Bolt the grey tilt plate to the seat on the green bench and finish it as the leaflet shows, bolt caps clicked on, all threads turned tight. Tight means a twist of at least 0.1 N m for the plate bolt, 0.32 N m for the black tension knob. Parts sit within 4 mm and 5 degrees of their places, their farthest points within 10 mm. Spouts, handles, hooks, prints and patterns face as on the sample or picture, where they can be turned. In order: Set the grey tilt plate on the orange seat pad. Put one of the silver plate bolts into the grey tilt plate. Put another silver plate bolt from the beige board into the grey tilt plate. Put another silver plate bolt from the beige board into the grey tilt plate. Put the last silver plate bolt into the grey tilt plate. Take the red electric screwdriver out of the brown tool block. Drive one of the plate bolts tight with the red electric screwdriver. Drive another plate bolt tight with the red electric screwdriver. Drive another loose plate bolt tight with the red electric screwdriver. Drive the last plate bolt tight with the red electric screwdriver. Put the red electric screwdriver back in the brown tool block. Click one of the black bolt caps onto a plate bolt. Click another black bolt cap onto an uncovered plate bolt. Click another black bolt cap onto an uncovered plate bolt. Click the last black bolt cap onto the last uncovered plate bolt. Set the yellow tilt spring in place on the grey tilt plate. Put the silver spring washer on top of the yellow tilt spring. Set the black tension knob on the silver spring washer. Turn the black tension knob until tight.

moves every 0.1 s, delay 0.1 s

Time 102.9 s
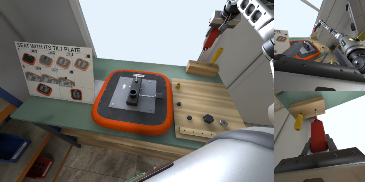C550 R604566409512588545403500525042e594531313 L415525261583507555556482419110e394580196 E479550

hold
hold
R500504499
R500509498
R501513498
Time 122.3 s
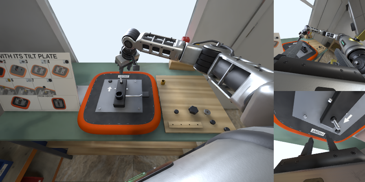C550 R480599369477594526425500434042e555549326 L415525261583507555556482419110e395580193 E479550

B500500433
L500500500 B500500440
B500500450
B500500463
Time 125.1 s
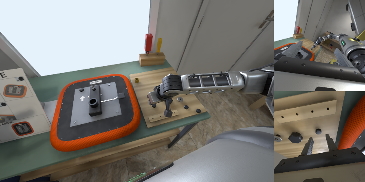C550 R522619329489594532406500466042e599553304 L415526261583507555556483419110e395580196 E479550

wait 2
R500500500
hold
R500502500
R500510500
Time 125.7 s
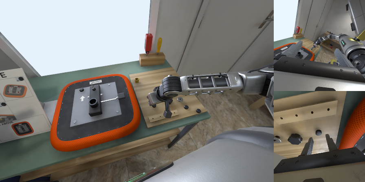C550 R522619329488594532406500465042e598554304 L415526261583507555556483419110e395580196 E479550

R500518500
R501515500
R500507500
hold
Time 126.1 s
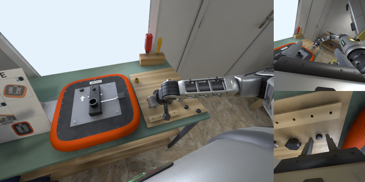C550 R522625329489594532406500465042e598556303 L415526261583507555556483419110e395580196 E479550

hold
R500500500
hold
R500500500500500501460
R500500500500500501460
R500500500500500500473
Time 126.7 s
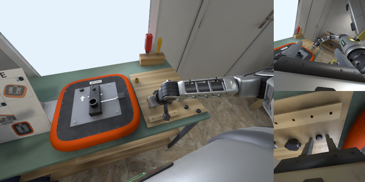C550 R522626329488594532406500465027e598556303 L415526261583507555556483419110e395580196 E479550

hold
R500499500
R500494500
R500487501
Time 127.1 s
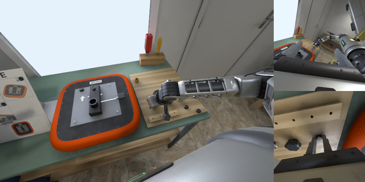C550 R522625329488594532406500465022e598556303 L415526261583507555556483419110e395580196 E479550

R496479502500497500500
R489472504499493499500e496489510
R477468510499490499500
R466468514499488499500
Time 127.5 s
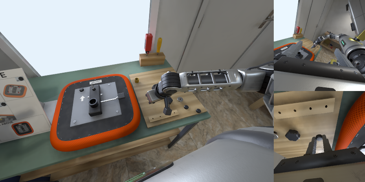C550 R518615331486594531409500459022e597553305 L415525261583507556556483419110e395580196 E479550

R459473517499487500500
R455478519500487500500
R453483520500487500500
R452486521500486500500
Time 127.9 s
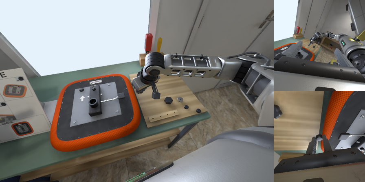C550 R500604338481595526419500442022e584552315 L415525261583507556556483419110e394580196 E479550

R452490521500486501500
R451493521500487501500
R451496521501487501500
R451499521501487501500e454494509
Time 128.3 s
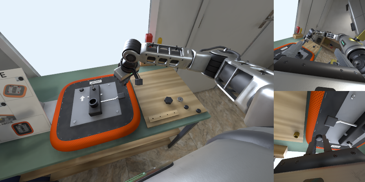C550 R478600347476595521432499426022e565552322 L415525261583507556556483419110e394580196 E479550

R455505520501487501500
R461509518501487501500
R472514512501489501500
R484515507501492501500
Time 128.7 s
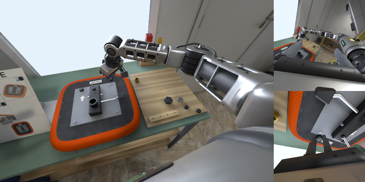C550 R459603355471594516450499414022e543551324 L415525261583507556556482419110e395580196 E479550

R494512503501496501500
R499507501
hold
hold
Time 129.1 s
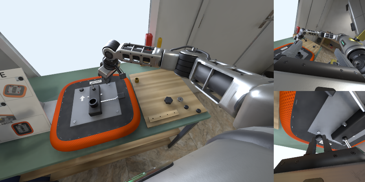C550 R457606356470594516453500412022e542553323 L415525261583507555556483419110e394580196 E479550

hold
R500508500
R499515500
R499515500
R500510500
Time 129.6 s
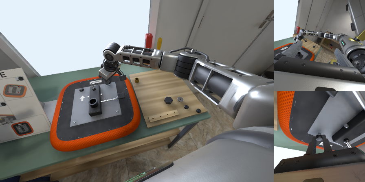C550 R457609356470594516453500412022e541554323 L415525261583507555556483419110e394580196 E479550

R501506500
R500504500
hold
R501502500
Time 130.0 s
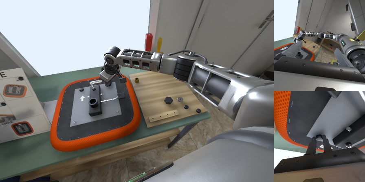C550 R456612356469594516453500412022e541556322 L415525261583507555556483419110e394580196 E479550

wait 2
R501507500
R501512500
R501516501
R501519501
hold
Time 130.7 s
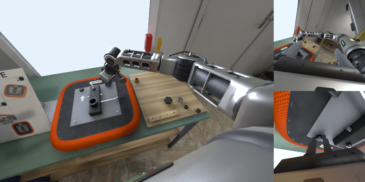C550 R456613357468593517453500412022e540556323 L415525261583507556556483419110e394580197 E479550

R501520500
hold
hold
R502509501
R502502500
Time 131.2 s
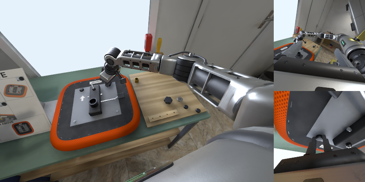C550 R456613357468593517453500412022e540557323 L415525261583507556556483419110e394580197 E479550

R502499500
R501498500
hold
hold
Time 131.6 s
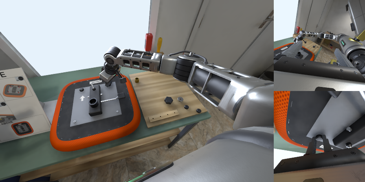C550 R457613356469594516453500412022e541556322 L415525261583507555556482419110e394580196 E479550

R501498500500500499520
hold
hold
R502498500500500500500
hold
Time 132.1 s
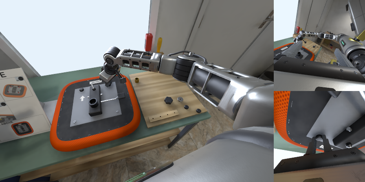C550 R457613356470594516453500412024e541556322 L415525261583507555556482419110e395580196 E479550

hold
R499499500
R499492500
R501485500
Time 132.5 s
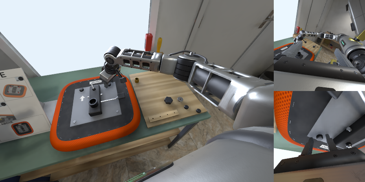C550 R457612356470594516453500412042e541556322 L415525261583507555556483419110e394580196 E479550

R506479499499505499500
R513477496497510499500e511486506
R525477493496514498500e521488505
R536480490495516498500
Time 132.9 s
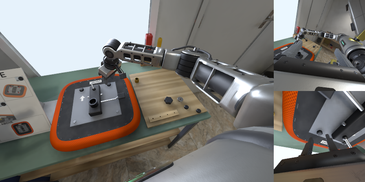C550 R461602355472595517444498417042e547551324 L415525261583507555556482419110e395580196 E479550

R541485488495518498500
R543489487496519497500
R544493487496519497500
R545495487496519498500
